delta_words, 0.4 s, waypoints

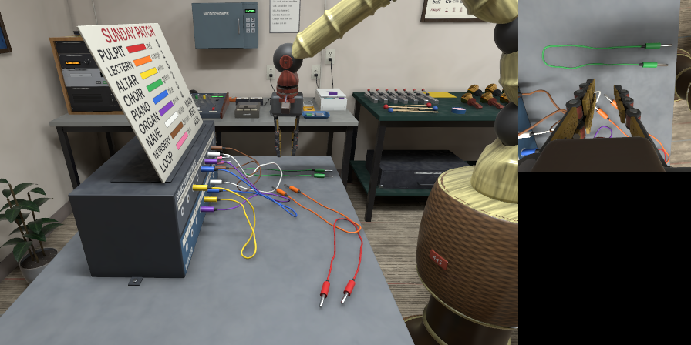R 83 376 989, 2 99 11, 100 -1 -9, 32. Base. Camera 494, 0 42 91, 100 1 0

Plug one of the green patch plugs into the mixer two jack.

R right 36 down 13 away 9 tipaway 1 cw 34 tipright 1 B500500500
